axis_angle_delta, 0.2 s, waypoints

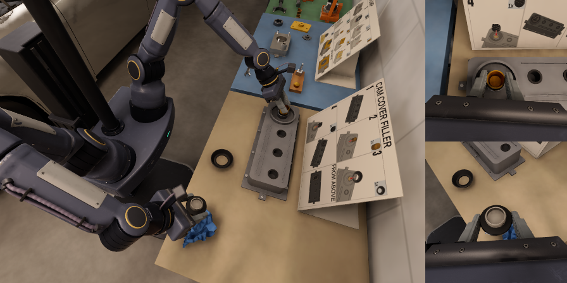R 421 -231 147, 37 55 -75, 83 -55 1, 55. L 609 253 110, 64 -7 -76, -11 -99 0, 32. Base. Camera 524 -397 739, -17 53 -83, 95 31 0

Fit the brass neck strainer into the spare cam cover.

right position: 0.0 0.0 0.0; rotation: 0.55 -0.08 0.83 0.5; gripper: 4.6
left position: 0.0 -0.1 -0.5; rotation: -0.90 0.42 -0.11 0.7; gripper: 2.2
base: 0.0 0.0 0.0
